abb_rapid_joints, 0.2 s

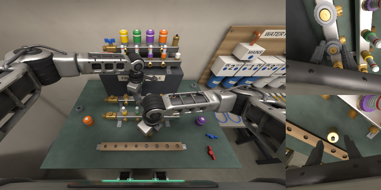R joints 62 23 -92 121 61 -92 53, 279 -33 876, 0 0 -100, 71 -71 1, 48. L joints 84 16 -100 83 86 -78 -46, 463 29 912, 0 0 -100, -91 41 0, 37. Torso joints 462. Base. Head 0 50. Camera 117 0 1331, 64 0 -77, 0 -100 0
T_ROB_R: MoveAbsJ [62.2,23.0,-92.0,120.7,61.2,-92.3,52.5], vmax, fine, tool0;
T_ROB_R: g_MoveTo 48.0;
T_ROB_L: MoveAbsJ [84.0,15.6,-99.8,82.9,85.6,-78.0,-45.8], vmax, fine, tool0;
T_ROB_L: g_MoveTo 37.3;
Set_torso [462.3];
Set_base [0.0,0.0,0.0];
Set_head [0.0,50.1];

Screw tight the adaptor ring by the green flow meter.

T_ROB_L: MoveAbsJ [83.9,15.6,-99.7,82.9,85.5,-78.1,-47.0], vmax, fine, tool0;
T_ROB_L: g_MoveTo 27.3;
Set_base [-0.1,0.0,0.0];
Set_head [0.0,49.9];
